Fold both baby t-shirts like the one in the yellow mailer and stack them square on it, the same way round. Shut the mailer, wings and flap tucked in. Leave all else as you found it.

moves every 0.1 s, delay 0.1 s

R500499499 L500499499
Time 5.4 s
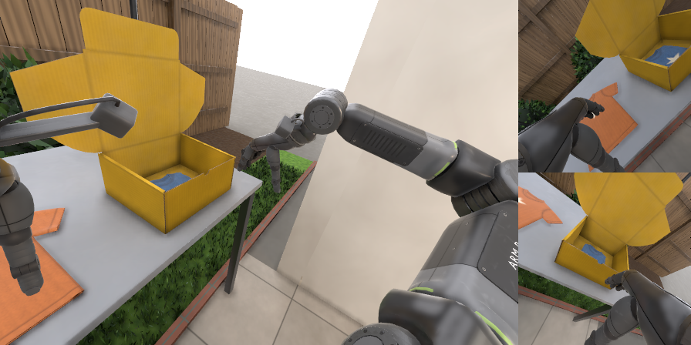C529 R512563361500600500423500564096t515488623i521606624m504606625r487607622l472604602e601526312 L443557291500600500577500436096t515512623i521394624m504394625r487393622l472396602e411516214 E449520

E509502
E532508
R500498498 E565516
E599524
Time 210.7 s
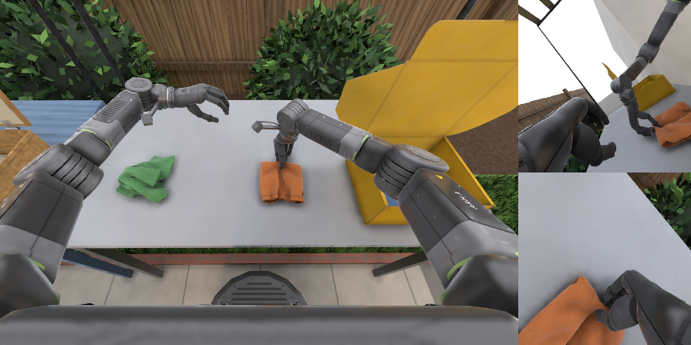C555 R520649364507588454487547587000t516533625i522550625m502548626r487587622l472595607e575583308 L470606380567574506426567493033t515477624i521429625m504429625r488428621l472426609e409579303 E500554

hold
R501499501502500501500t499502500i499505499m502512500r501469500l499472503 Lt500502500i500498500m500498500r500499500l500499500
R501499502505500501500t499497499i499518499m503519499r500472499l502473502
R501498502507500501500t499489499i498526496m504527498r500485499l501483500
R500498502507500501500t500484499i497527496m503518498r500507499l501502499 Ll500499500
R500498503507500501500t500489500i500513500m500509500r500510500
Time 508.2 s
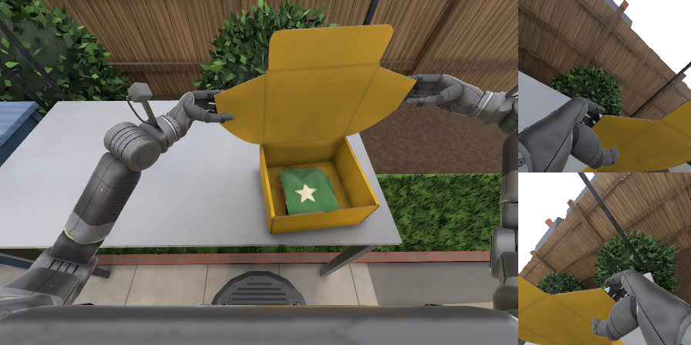C555 R597579369404525510510500600056t515517624i521600625m504576625r488576622l472580609e616593270 L479579355592526531532500405061t515487625i521398625m504423625r488426621l473420609e401612266 E500554

R499498503500499500500t500503500m500495500r500495500l500495500 L498499503t500497500m500505500r500504500l500504500
R499499503t500503500m500495500r500495500l500495500 L498499502t500497500m500505500r500504500l500505500
R500498503t500503500m500495500r500495500l500495500 L498499502t500496500m500505500r500504500l500505500
R499498502t500503500m500495500r500495500l500495500 L498499502t500496500m500505500r500504500l500505500
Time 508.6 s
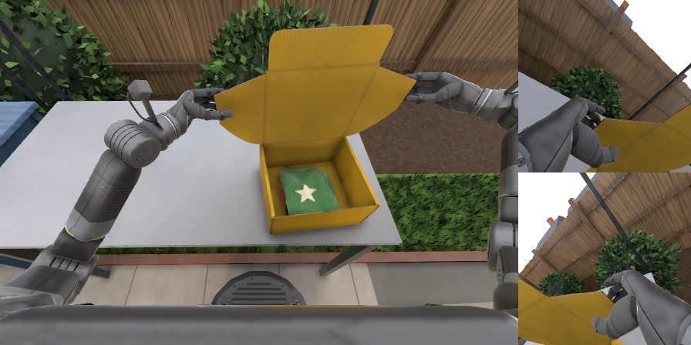C555 R597579371404525508509500600051t515520624i521600625m504571625r488571622l472575609e616591273 L479579357591526531532500405055t515484625i521398625m504429625r488431621l472425609e401612267 E500554

R499499502t500503500m500495500r500495500l500495500 L497499503t500496500m500505500r500504500l500505500
R499499503t500503500m500495500r500495500l500495500 L497499503t500496500m500505500r500504500l500505500
R499499503t500503500m500495500r500495500l500495500 L498499502t500496500m500505500r500504500l500505500
R499499502t500504500m500495500r500495500l500495500 L498499502t500495500m500505500r500504500l500505500
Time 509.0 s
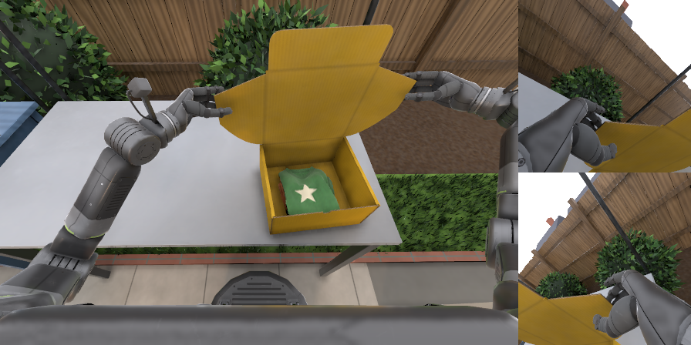C555 R598579372404525508509500600043t515523624i521600625m504564625r488564622l472569609e615591274 L478579358592526531532500405047t515479625i521398625m504436626r488436621l472432609e401611268 E500554

R499499502m500495500r500495500l500495500 L498499502t500495500m500506500r500504500l500505500
R499498502t500504500m500495500r500495500l500495500 L498499501t500495500m500506500r500504500l500505500
Rt500504500m500495500r500495500l500495500 L498499501t500495500m500506500r500504500l500505500
R500498500t500504500m500495500r500495500l500495500 L498499501t500495500m500506500r500504500l500505500
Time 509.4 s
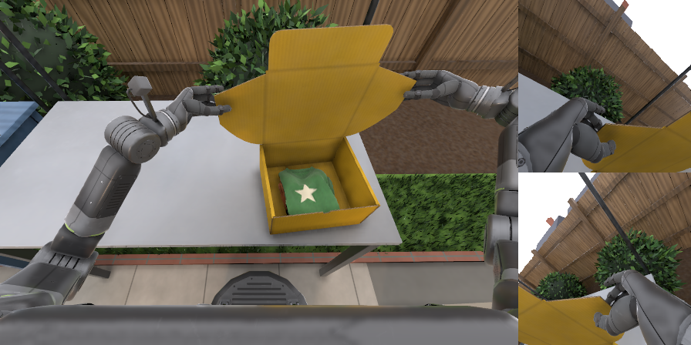C555 R598579373404525508509500600036t515527624i521600625m504558626r488558622l472563609e615590275 L478579359592526531532500405038t515473625i521398625m504442626r488441621l472438609e401611269 E500554

R500499501t500504500m500494500r500494500l500495500 L498499501t500495500m500506500r500504500l500505500
Rt500504500r500499500l500494500 Lt500495500r500504500l500506500
Rt500504500l500494500 Lt500495499r500504500
Rt500504500 Lt500495500r500504500
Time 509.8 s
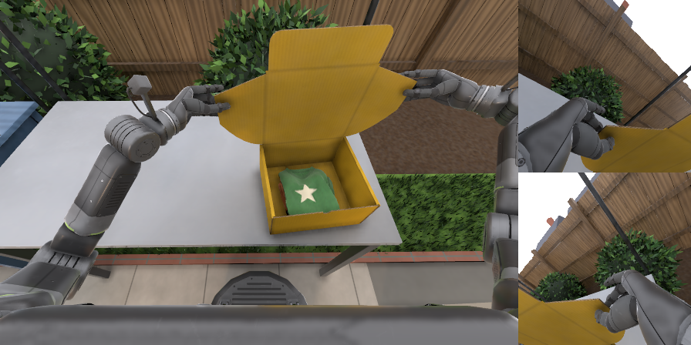C555 R598579374404525508509500600029t515532624i521600625m504552626r488554622l472556609e615590276 L478579360591526531532500405029t515467625i521398625m504449626r488446621l472445609e401610269 E500554

Rt500504500 Lt500498499i500499500m500501499r499497501l500497500
Rt500504500 Lt501486495i500506502m500505498r500481500l501480500
Rt500508497i500495501m500496498r500515500l500516500 Lt502475489i499513503m500508496
Rt502519492i500488502m500492496l500519500 Lt503471486i499517503m501510494
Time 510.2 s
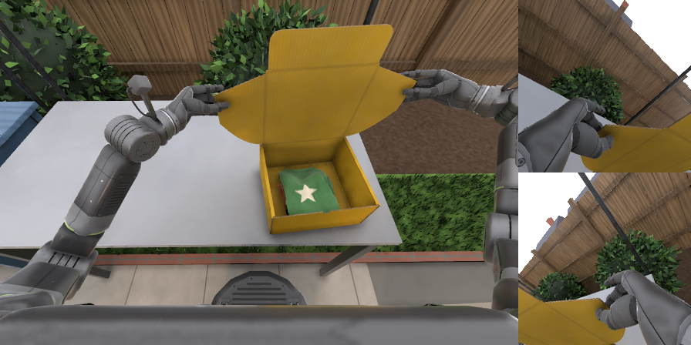C555 R598579374404525508509500600025t515536625i521600625m504552626r488556622l472553609e615590276 L478579360591526531532500405024t515463624i521401626m504448626r487437622l472435610e401610269 E500554

Rt503528486i500482502m501489494 Lt503475488m501512493
Rm501488493 Lt503479490i500507500m501516491r500502499l500501500
Rt503523489i500491500m501485492r500499499l501501500 L498499499t502482492i500503500m500518490r500504499l500501500
R500498499t502520491m501483491r500496499 Lm501519490
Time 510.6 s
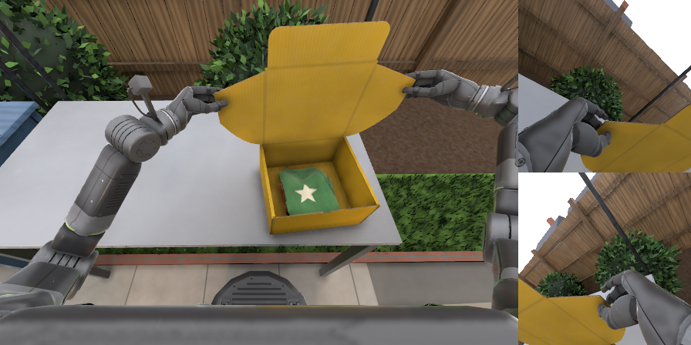C555 R598579374404525508509500600011t516543622i521582628m504555627r488570622l472572609e615590276 L478579360591526531532500405011t516457622i520416628m505445627r488430621l473427610e401611269 E500554

Rm501482491r500495499 Ll500501500
Lr500499500
Rt502526489i500493498m502479490r500497499l500495500
Rt503527489i500492498r501497499l500492500 Lt502481491m502518490r500500501l500502500
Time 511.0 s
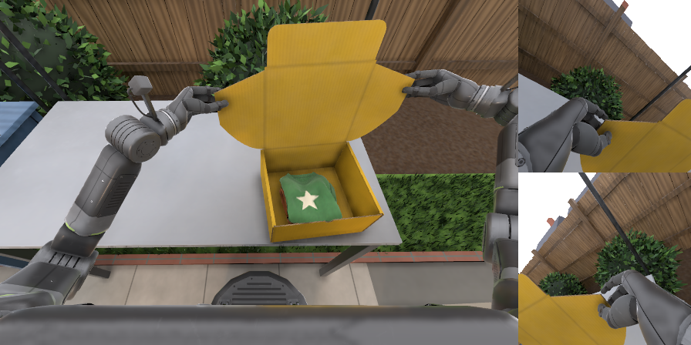C555 R598579374404525508509500600009t515543622i521580627m501553627r487565621l473571609e615590276 L478579360591526531532500405010t516457622i520417629m503446627r488432621l473428610e401611269 E500554

Lr500502500
Rt503527489i500497499m503477488l500494500
Lt502482492m502519490r500499500l500499500
Rt502527489i500498499m503476486 Li500497500r500503501
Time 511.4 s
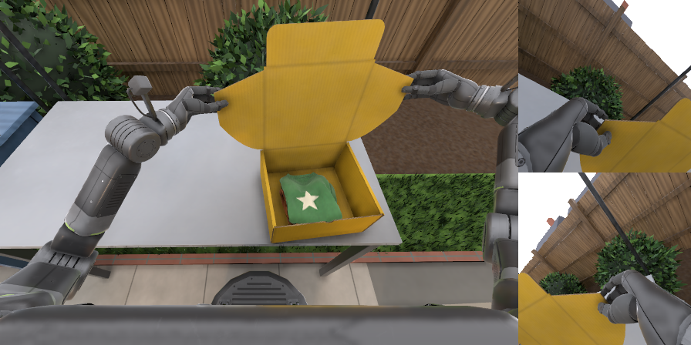C555 R598579374404525509509500600003t515546624i521572625m503556629r488563620l473563610e615590276 L478579360591526531532501405010t515457622i520417629m503447627r488433621l473430610e401611269 E500554

Li501505500r499506501
Rt502527488m503475485l500498500 Li502514499r499506501
Lr500507500
Li501514498r500506500
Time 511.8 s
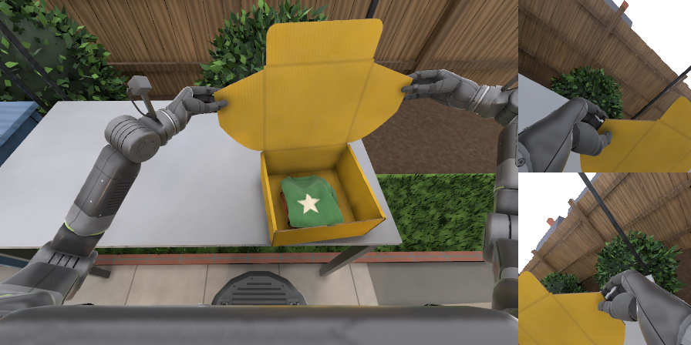C555 R598579374404525509509500600001t515547624i521570624m502556629r488563620l473560610e615590276 L478579360591526531532500405006t516457622i522425628m505447627r487438622l472428610e401610269 E500554

Li500511498
Li499510498m500518489
Rt502525488m504474484 Li499509498
Li499508498
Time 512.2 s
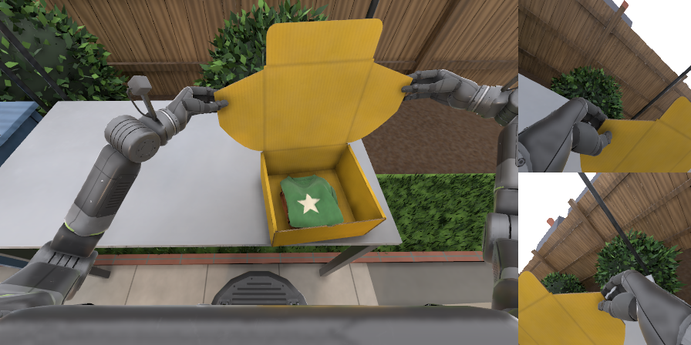C555 R598579374404525509509500600001t515547624i521570624m502557629r488563620l473559610e615590276 L478579360591526531532500405000t516457622i522439626m505447627r487443622l472428610e401610269 E500554

hold
hold
Li499507499
Rt501525488m504473483 Li500506499
L499498498
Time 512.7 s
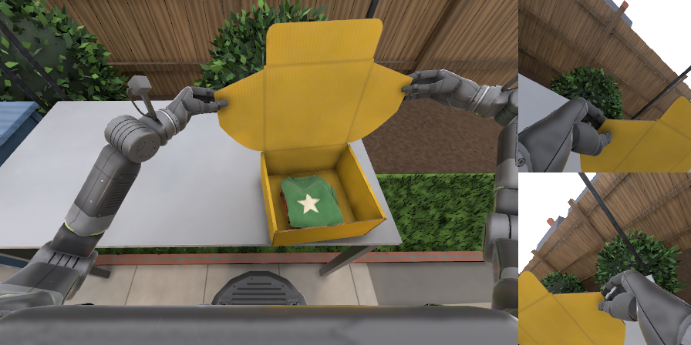C555 R598579374404525509509500600001t515547624i521570624m502557629r488563620l473559610e615590276 L478579360591526531532500405000t516457622i521443625m505447627r487443622l472428610e401610269 E500554

Li500509497
Li499510496
Li498512495
hold
Rt501524489i500496501m504472483r499496501
Ri501494501r499494501
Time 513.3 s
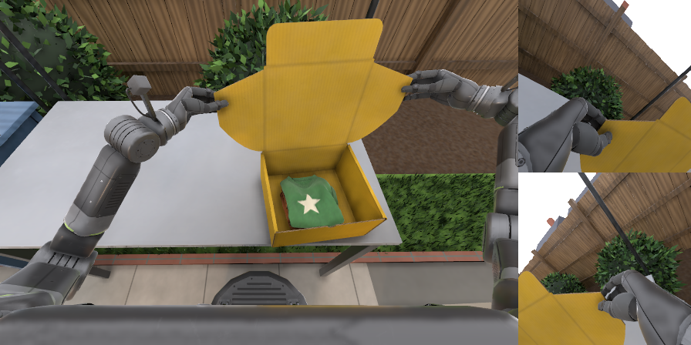C555 R598579374404525509509500600001t515547624i521570624m503556629r488563620l473559610e615590276 L478579360591526531532500405000t516458623i520445625m505448626r487443622l472428610e401610269 E500554

Ri501494501r500494501
Ri501494501
Ri500494500r500497500
Ri500494500r500496500
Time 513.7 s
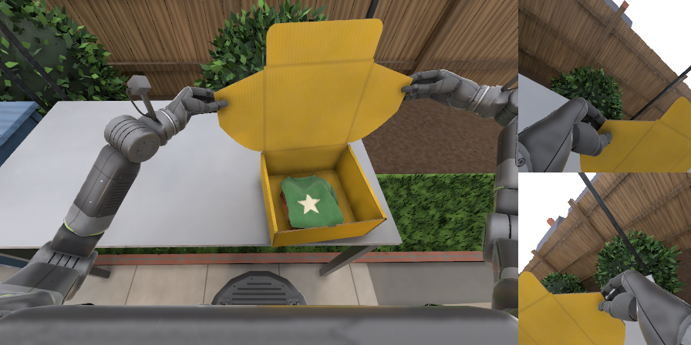C555 R598579374404525509509500600000t515547624i522564626m502556629r488558622l473559610e615590276 L478579360591526531532500405000t516458623i520445625m505448626r487443622l472428610e401610269 E500554

Ri499493499m504473483r500495500
hold
hold
hold
R498498499501501500500r500500498 L499499499501500500500
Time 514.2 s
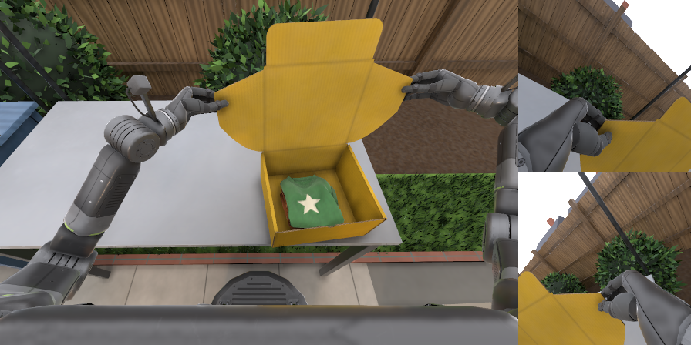C555 R598579374404525509509500600000t515546625i521560626m503556629r487556623l473559610e615590276 L478579360591526531532500405000t516458623i520445625m505448626r487443622l472428610e401610269 E500554

Rr500503499 L498499500502500500500
R498499498502501500500r501505499 L498499501503501500500
R498498498502501500500r501503499 L498499502503501500500
R499499499503501500500r500499499 L498499503503501500500
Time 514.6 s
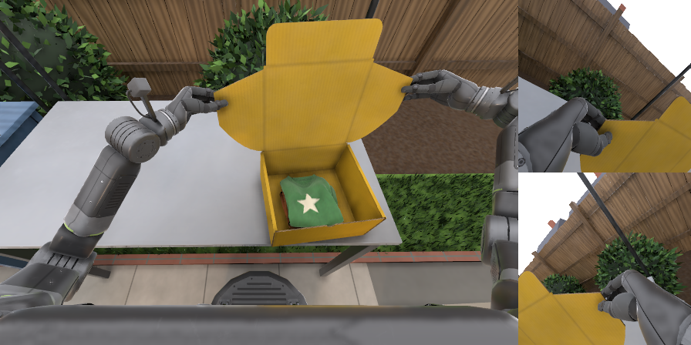C555 R598579374404525510510497599000t515546625i521560626m503556629r487558622l473559610e614591275 L477579360592526531531503405000t516458623i520445625m505448626r487443622l472428610e401610268 E500554

R499499499503501500500r500497500 L498499503503501500500
R499499499503501500500 L498499504503501500500
R498498499503501500500 L497499505504501500500
R498498499503501500500 L497498506504501500500
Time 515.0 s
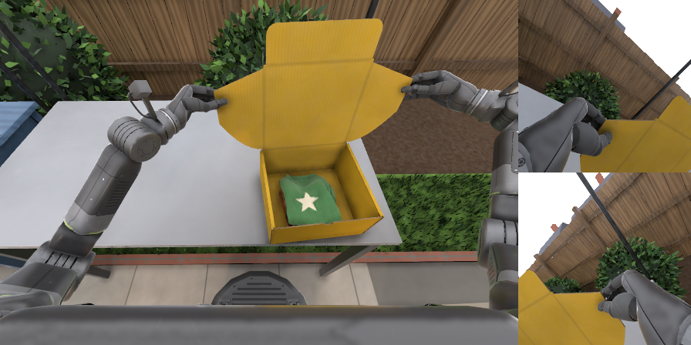C555 R598579374404524513512492599000t515546625i521561627m503555629r488557621l473559610e614593275 L477579362592524531530508405000t516458623i520445625m505449626r487443622l472428610e400610269 E500554

R499498499503501500500 L497499506504501501500
R499498498504501500500 L498499506504502501500
R499499498504502500500 L498499507504502500500
R498499499503502500500e501503495 L497498508503502500500
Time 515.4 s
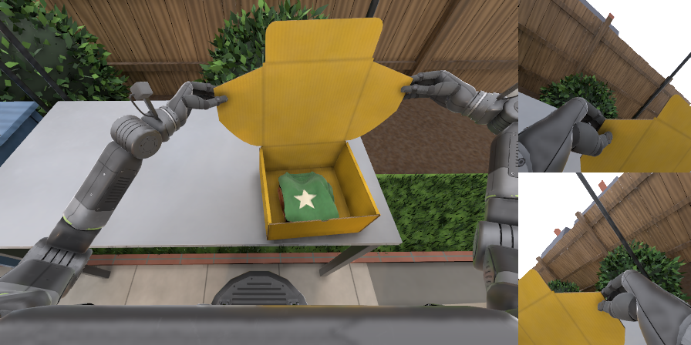C555 R598579374404523516513487598000t515546625i521561627m503555629r488557621l473559610e613594274 L477579365593523530527514405000t516458623i520445625m505449626r487443622l472428610e399608270 E500554

R498499500502502500500 L497499509502502500500
R498498500502502500500 L497498510502502500500
R499498500502503500500 L498499510502502500500
R498498501502503500500 L498499509502502500500
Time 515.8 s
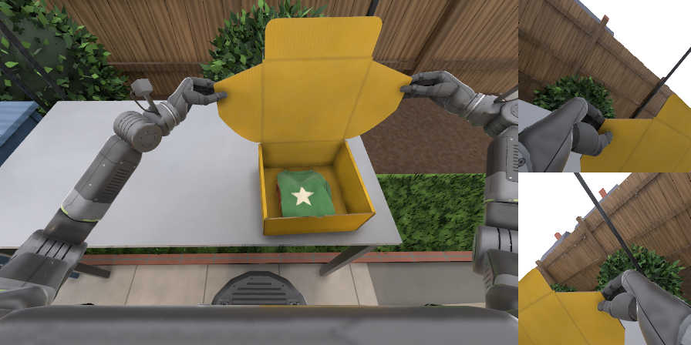C555 R597579375404522520516483597000t516546625i521561627m503555628r488557621l473559610e613596272 L476579370593522528524517405000t517458623i520445625m505449626r487443622l472428610e397605273 E500554

R498499501502502500500 L498499509502501499500
R498498500502501500500 L497498508502501499500
R498498500502502500500 L498498507502501500500
L498498505
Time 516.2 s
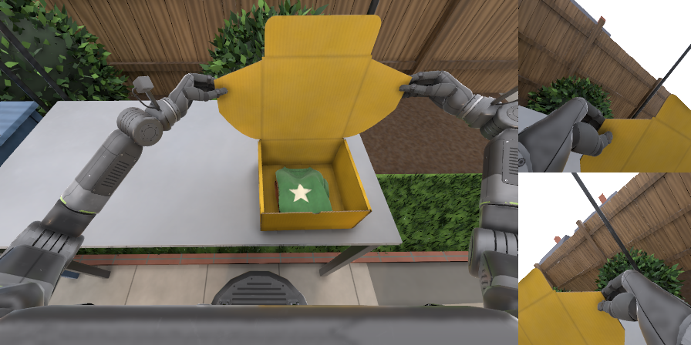C555 R597579375405521523519480596000t516546625i521561627m503554628r488557621l473559610e612597271 L476579374594521526522520405000t517458623i520445625m505450626r487443622l472428610e396602276 E500554

R499499499
hold
hold
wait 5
R499498494500501500500 L499499494
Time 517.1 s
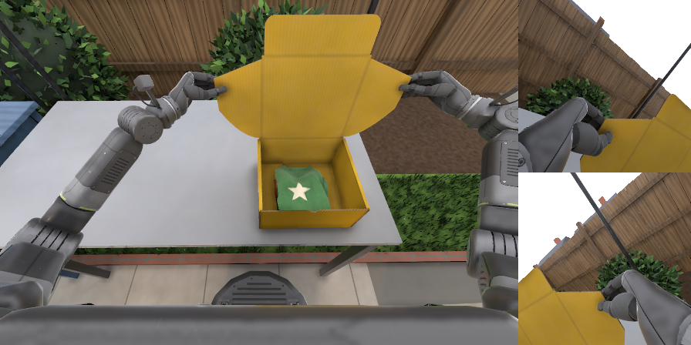C555 R597579376405521525520479596000t516546625i521561627m503554628r488557621l473559610e611598271 L476579375594521526522521405000t517458623i520445625m505450626r487443622l472428610e395601277 E500554

R499498490500502500500 L499499489500499500500
R499498487500503500500 L500499487500497500500
R499498486499504500500 L500499487500495500500
R499498487499504499500 L500498487500496500500e507513490
